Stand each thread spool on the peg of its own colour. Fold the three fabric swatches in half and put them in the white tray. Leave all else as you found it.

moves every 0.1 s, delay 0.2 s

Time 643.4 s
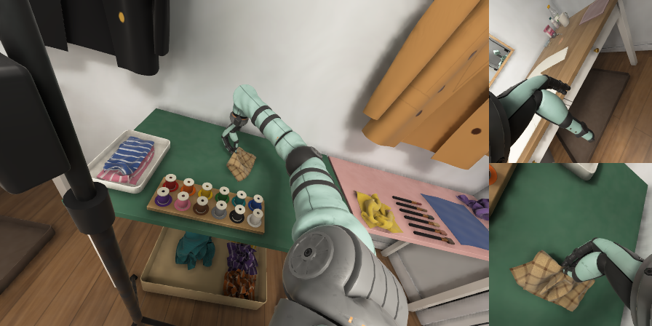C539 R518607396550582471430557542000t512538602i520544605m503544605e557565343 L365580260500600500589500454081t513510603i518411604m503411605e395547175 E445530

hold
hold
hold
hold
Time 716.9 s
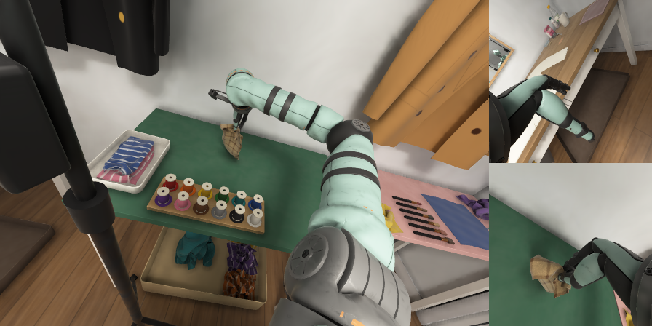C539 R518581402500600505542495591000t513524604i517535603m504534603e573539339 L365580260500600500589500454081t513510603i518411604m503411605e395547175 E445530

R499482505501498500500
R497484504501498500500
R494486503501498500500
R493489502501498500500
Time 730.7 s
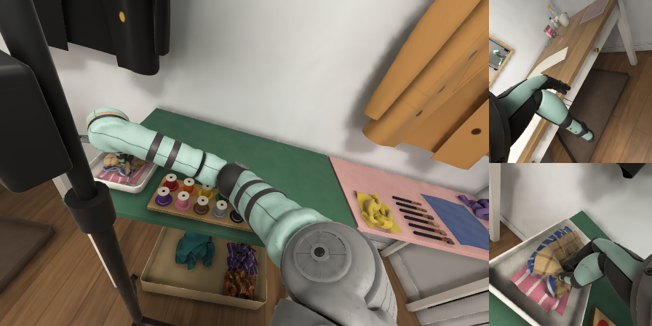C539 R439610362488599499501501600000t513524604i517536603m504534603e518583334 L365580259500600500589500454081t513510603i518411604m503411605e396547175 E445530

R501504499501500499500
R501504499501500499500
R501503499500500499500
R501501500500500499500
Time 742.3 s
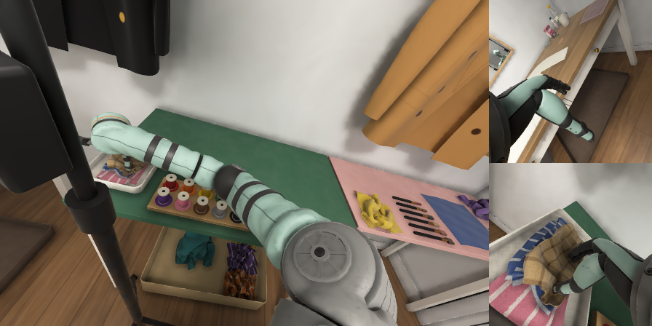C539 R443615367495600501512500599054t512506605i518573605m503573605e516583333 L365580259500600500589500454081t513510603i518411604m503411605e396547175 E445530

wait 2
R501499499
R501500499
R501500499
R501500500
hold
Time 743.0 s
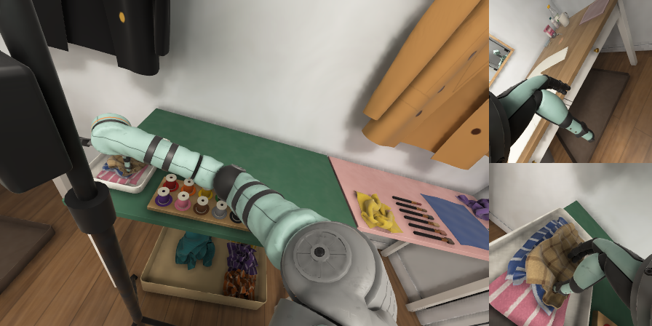C539 R443616367495600501512500599054t512506605i518573605m503573605e516584333 L365580259500600500589500454081t513510603i518411604m503411605e396547175 E445530

R501499499
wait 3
Rt501499499i500501500m501501500
R501500499t501492499i500507500m501507500
R501500498t501485499i500512500m501515500
R501500497t501483499i500510501m500518500
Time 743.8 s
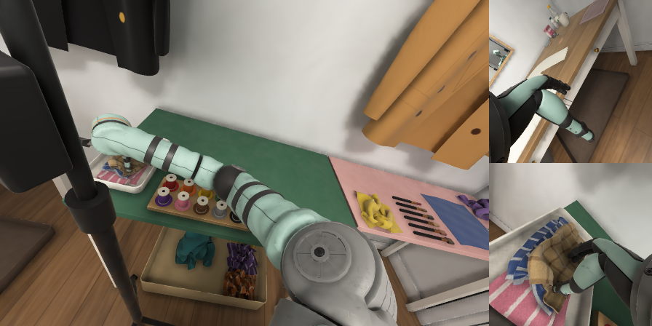C539 R443616367495600501512500599055t513506604i518573605m503573605e516584333 L365580259500600500589500454081t513510603i518411604m503411605e396547175 E445530

R501500497t500485497m500517499
R501500497t500491497i500503500m500512499
R501499497t500498499m500507499
R501499497t500507502i500498500m500499500
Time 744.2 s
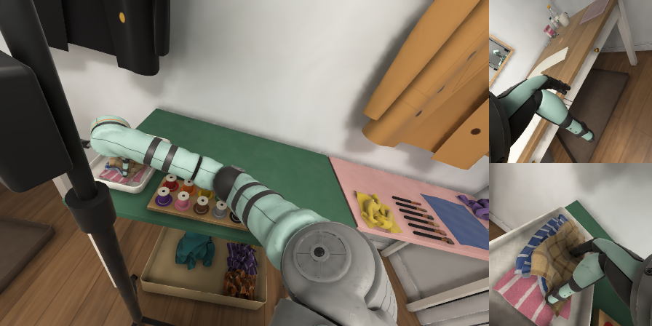C539 R442617366495600501512499599081t513486602i518585605m504592605e516584333 L365580260500600500589500454081t513510603i518411604m503411605e396547175 E445530

R500499497t500517505i500492502m499491501
R500499497t500523505i499487502m499487501
R501499497t500517503i499490502
R501500496t500508502
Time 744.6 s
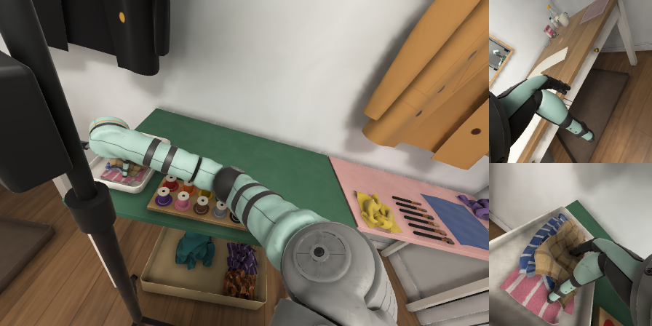C539 R442617365495600501512499599079t513495605i518583606m504590605e516585332 L365580259500600500589500454081t513510603i518411604m503411605e396547175 E445530

Rt500498500i500499500
R500500497t499494499i500501499m500499500
R500500496t500493499i500502499
Rt500493499i500503499m500500501
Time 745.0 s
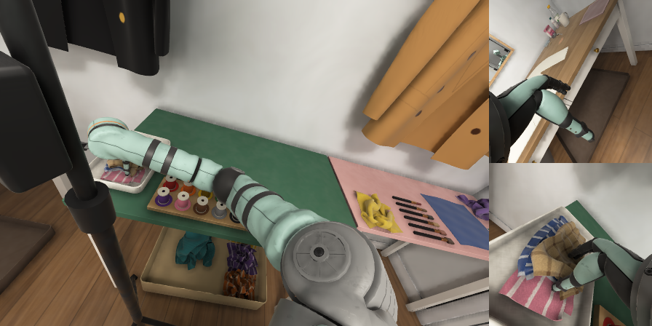C539 R442617365495600502512499599063t513505607i517577607m503583605e516585332 L365580260500600500589500454081t513510603i518411604m503411605e395547175 E445530

hold
Rt500496499i500502499m500499500
Rm500499500
Rt500498499
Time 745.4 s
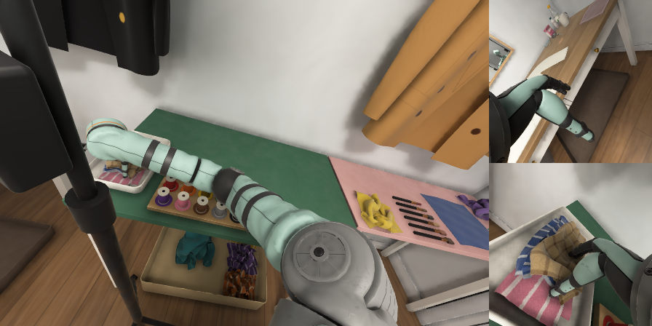C539 R442616364495600502512499599071t513498606i517579606m503585605e516585332 L365580260500600500589500454081t513510603i518411604m503411605e396547175 E445530

hold
hold
R501497499
R501495499
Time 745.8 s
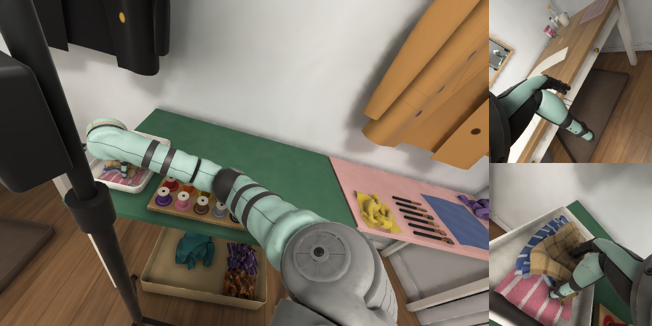C539 R442617364495600502512499599074t513496605i517580605m503585605e516585332 L365580260500600500589500454081t513510603i518411604m503411605e396547175 E445530

R501493499
R501491499m500499500
R501488499
R501487499t500496499i500504500m500503500
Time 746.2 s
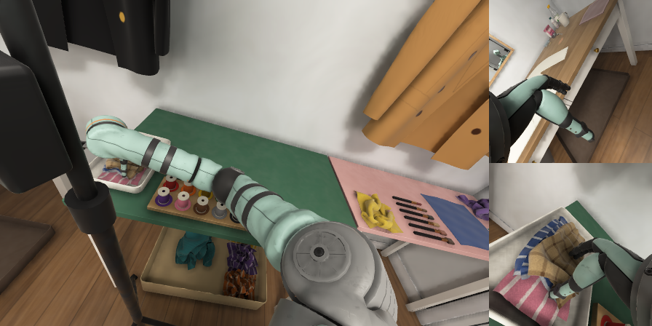C539 R442615364495600501512499599074t513496605i517580605m503584605e516585332 L365580259500600500589500454081t513510603i518411604m503411605e396547175 E445530

R501487499
R501486499i500505500
R501485499
R501484500500499501500t500499500
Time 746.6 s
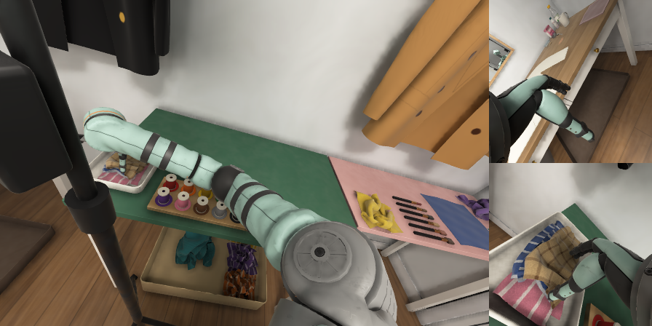C539 R442609364495600501512500599080t513493604i517585605m503587605e515583332 L365580259500600500589500454081t513510603i518411604m503411605e396547175 E445530

R502484500500499502500
R503483501500499502500
R504483503500499502500
R505484504500498502500
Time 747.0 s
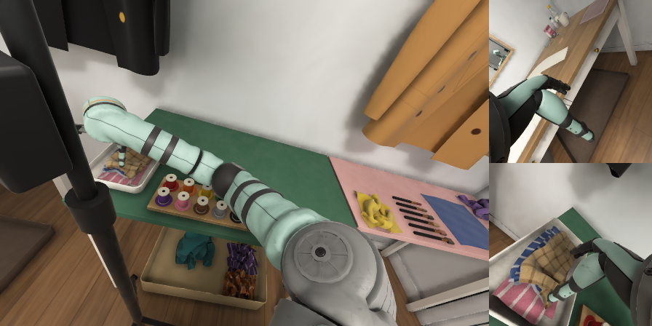C539 R443603364492600501510500599081t513492604i517586605m503587605e515582333 L365580259500600500589500454081t513510603i518411604m503411605e396547175 E445530

R505484505500498502500
R505484505500499502500
R505484504501499502500
R505484504501498502500
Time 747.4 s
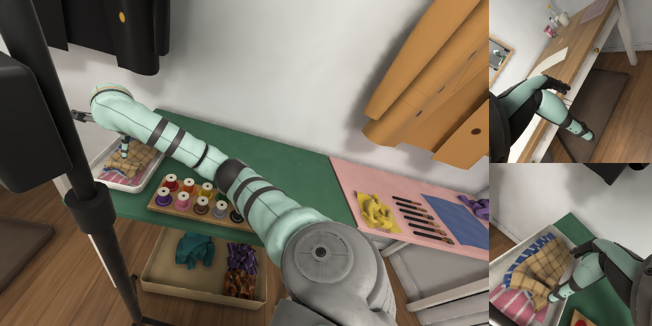C539 R444596367489599501508500600081t513492604i517586605m503587605e517579335 L365580259500600500589500454081t513510603i518411604m503411605e396547175 E445530

R505485504500498503500
R505485504500499503500
R504486504500499502500
R504487503500498502500
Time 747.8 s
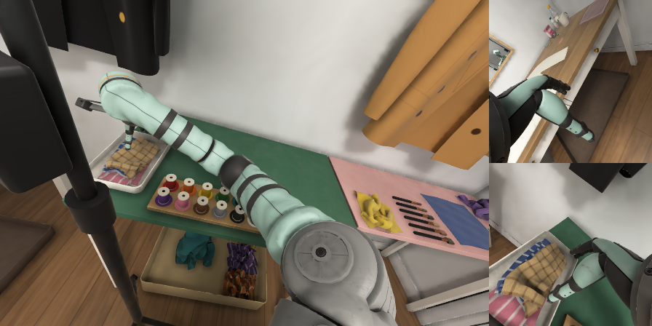C539 R446591369486599501506500600081t513492604i517586605m503587605e519578337 L365580259500600500589500454081t513510603i518411604m503411605e396547175 E445530

R504487503500498502500e505493504
R504488503500499502500
R504490502500499502500
R503491502500499502500
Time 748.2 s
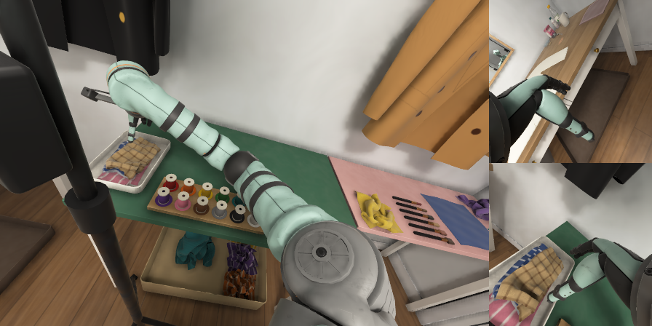C539 R447585371482598501503500600081t513492604i517586605m503587605e522575339 L365580259500600500589500454081t513510603i518411604m503411605e396547175 E445530

R502492501500499502500
R502494501500499502500
R502496500
hold
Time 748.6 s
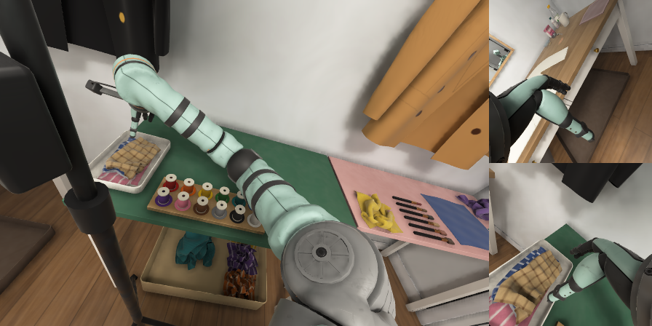C539 R448583372479598500502500600081t513492604i517586605m503587605e523574339 L365580259500600500589500454081t513510603i518411604m503411605e396547175 E445530

hold
R503496500501499499500t500498500i500502500m500502500
R506493500t500498499i500503499m500503500
R508491501500499499500
R510490502500499499500t500499500
